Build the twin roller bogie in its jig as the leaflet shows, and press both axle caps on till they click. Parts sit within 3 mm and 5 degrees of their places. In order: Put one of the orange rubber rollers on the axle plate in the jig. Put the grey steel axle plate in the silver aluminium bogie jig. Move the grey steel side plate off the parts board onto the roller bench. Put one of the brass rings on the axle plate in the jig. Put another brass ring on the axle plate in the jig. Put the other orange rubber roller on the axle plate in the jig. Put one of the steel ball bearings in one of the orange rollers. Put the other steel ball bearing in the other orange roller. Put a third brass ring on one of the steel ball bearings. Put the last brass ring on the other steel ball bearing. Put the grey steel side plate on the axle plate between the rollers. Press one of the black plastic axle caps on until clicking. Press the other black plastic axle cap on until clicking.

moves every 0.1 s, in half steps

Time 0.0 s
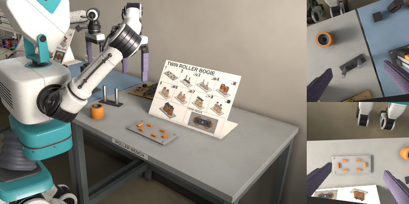C524 R483608564500600500437500577128e481553490 L425624653500600500436500577128e351569647

hold
R494502505 L499498506500496500500
R485508514 L495496514500492500500
R468522530 L489494531500482500500
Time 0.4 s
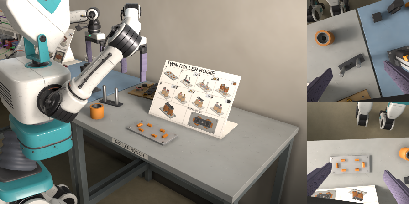C524 R481609566500600500437500577128e481553491 L425623655500600500433500574128e351569647

R452536545500502500500 L482492552500470500500
R457534539 L484494548500474500500
R479516519e517520522 L493500523500488500500
Re533536513 L500500503
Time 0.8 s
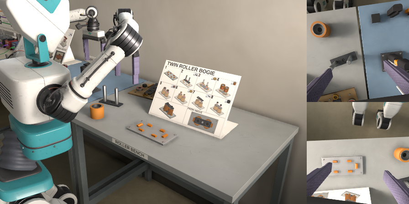C524 R473614573500600500437500578128e482555498 L422622663500600500423500563128e350570648

Re536542510
R500500500e531540511
R498502501500500500464e528540513 L500500500500500500494
R482518516e517532528 L495500517500490500500
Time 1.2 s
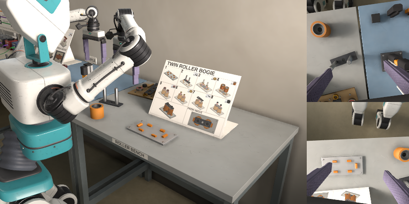C524 R473615573500600500437500578128e489564501 L422622663500600500422500563128e350570648

R455542543500502500500 L486502544500474500500
R436556561500504500500 L482506552500470500500
R431562564 L487510538500480500500
R432562563500502500500 L495508517500490500500
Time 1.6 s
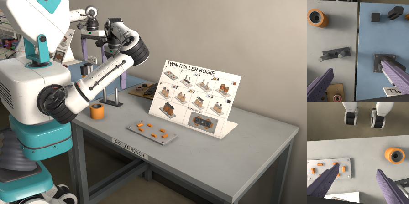C524 R460627585500600500439501579092e487567514 L419623672500600500412500548122e350572649

R434562562e471510571
R431564561501502502500
R433566560503504500500 L500500500
R436568561
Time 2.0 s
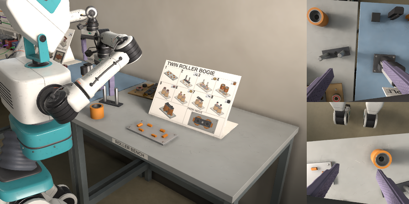C524 R445641599501600499441501580092e480571530 L419624672500600500412500548122e350572649

R437568559501502502500
R440568557501502502500
R445566553503502500500
R460556539e464524541
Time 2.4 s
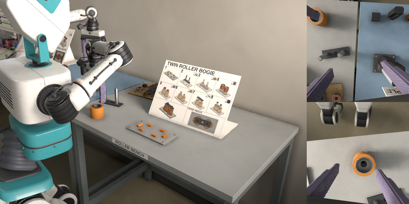C524 R432656610500600499442501581092e470579545 L419624672500600500412500548122e350572649

R476540524
R491522512503502500500
R498508504
R500500500500500500500
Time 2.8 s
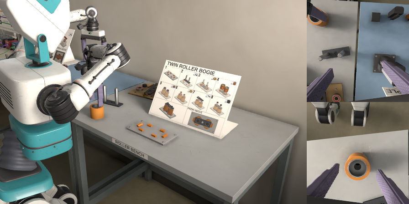C524 R430660612500600500442500582092e467581548 L419624672500600500412500548122e350572649

hold
hold
R501508502
R501518502
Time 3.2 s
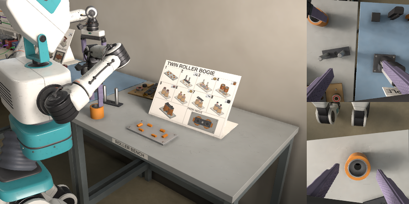C524 R430661613500600500442500582092e467581548 L419624672500600500412500548122e350572649

R500532500
R502546499
R502546499
R500534500500500500460
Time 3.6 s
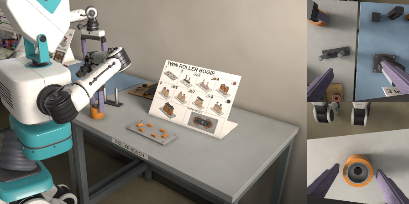C524 R430670612500600500442500582092e468585550 L419624672500600500412500548122e350572649

R500520500500500500460
R500510500500500500460
hold
R500500500500500500460
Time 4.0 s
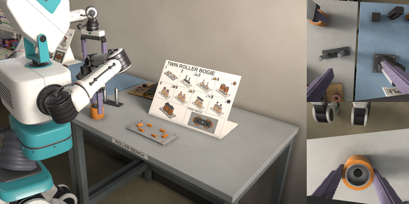C524 R430672612500600500442500582069e468587550 L419624672500600500412500548122e350572649

R500500500500500500460
R500500500500500500490
R500500500500500500490
R500500500500500500490
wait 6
R510490497500502500500 L509508493
R527478492 L520518484e510496497
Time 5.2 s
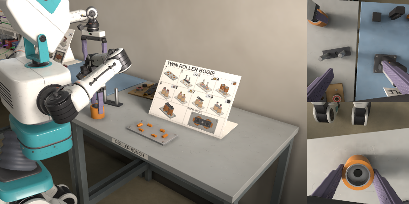C524 R432671612500600500443501582069e468587550 L420625671500600500412500548122e350572649

R553462487501506502500 L537536473e522498498
R572448479501508502500 L552554462500498500500
R587444475500508500500 L558570454
R593446473499508498500 L560574453
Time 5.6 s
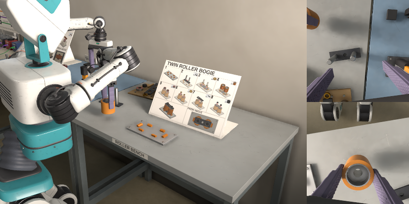C524 R448661607500600500447500585069e477582541 L432638663499600500412500547122e357573649

R597446472499510498500e537474446 L556574458
R596448470500510500500e534476446 L550570463
R596448470500510500500e531482448 L533552474
R599450471500510500500e527488453 L519534485
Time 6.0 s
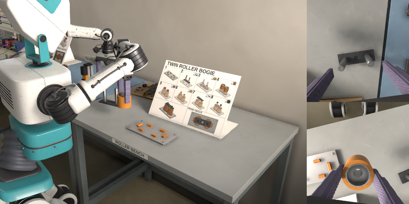C524 R470650601499600500454500589069e485578529 L441651656499600500412500547122e366577649

R599452471499510498500e522490457 L506516495
R599456471499508498500e519494462 L502504499
R595462472500508500500e515496468
R589468474502508499500
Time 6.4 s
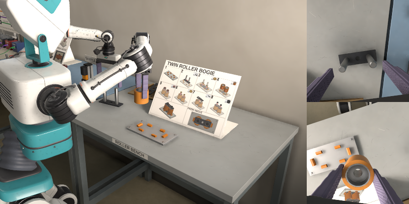C524 R491641595499600500460500592069e490577520 L442652656500600500412500547122e367577649

R564484481500506497500
R537498489499504498500
R516502495
hold
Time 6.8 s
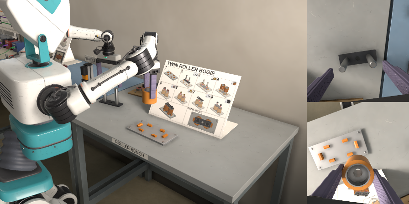C524 R498641593500600500462500592069e491577518 L442652656500600500412500547122e367578649

R500498500
hold
L500502500
L500510500
L499522498
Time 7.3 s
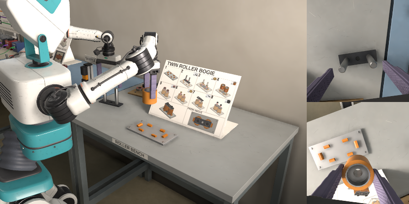C524 R498641593500600500462500592069e491577518 L442654656500600500412500547122e367578650

L499536498
L499546498e504510505
L500538500
L500526500502500499460
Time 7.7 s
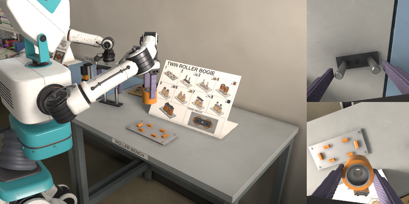C524 R498641593500600500462500592069e491577518 L442662656500600500412500547122e368580651

L500514500502500499460
L498506501500500500460
L500502500
L499500498500500500460
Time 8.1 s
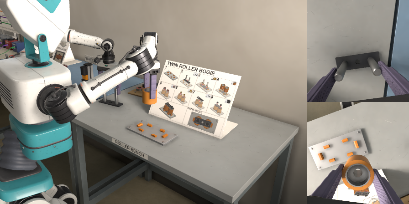C524 R498641593500600500462500592069e491577518 L441663656500600500412500547101e368581651

L499500498500500500490
L500500500500500500490
L500500500500500500490
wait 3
L498494491500496500500
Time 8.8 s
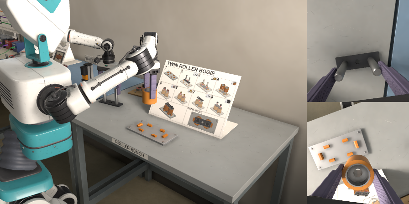C524 R498641593500600500462500592069e491577518 L441663656500600500412500547101e368581651

L497484480500492500500
L497470457500488500500
L496456437500482500500
L495448422500478500500
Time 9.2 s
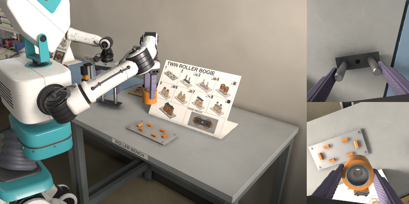C524 R498641593500600500462500592069e491577518 L441658645500600500407500536101e367577650

L495448412500476500500
L494452408500474500500e503456475
L493458409500474500500e506458472
L493466414500476500500e507464474
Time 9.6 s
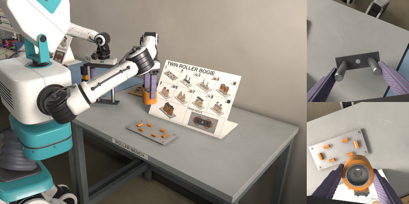C524 R498641593500600500462500592069e491577518 L439649625500600501401500517101e368569644

L494476424499480498500e510470477
L497490447497486500500e510480484
L497500470498490501500
L499502488
